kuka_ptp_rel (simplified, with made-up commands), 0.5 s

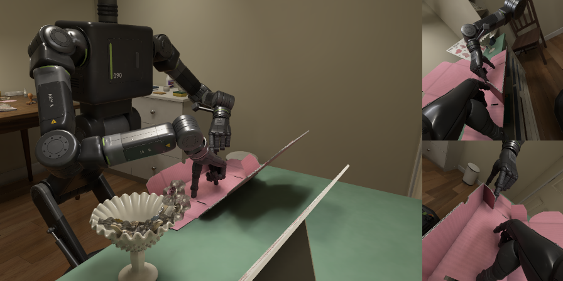R joints 38 26 -47 95 67 -72 -42, 424 -42 794, 1 1 -100, 8 100 1, 68, tips 15 -11 123, 16 100 125, 6 44 75, -10 40 66, -21 39 60. L joints 12 50 -31 123 68 -52 -26, 346 132 826, 9 -19 -98, -41 89 -21, 73, tips 15 12 123, 14 -109 122, 6 -43 75, -10 -40 66, -21 -39 60. Torso joints 298. Base. Camera 883 -808 1209, -48 83 -29, 86 51 3

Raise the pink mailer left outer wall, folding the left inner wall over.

R: PTP_REL {A1 0.06, A2 0.04, A3 0.04, A4 0.10, A5 0.05, A6 -0.08, A7 0.06}
R: GRIP(52.6)
L: PTP_REL {A1 -13.84, A2 11.08, A3 10.02, A4 -0.24, A5 9.63, A6 11.83, A7 -6.46}
L: GRIP(71.7)
L: SET_index({index_x 0.6, index_y 2.4, index_z 0.5})
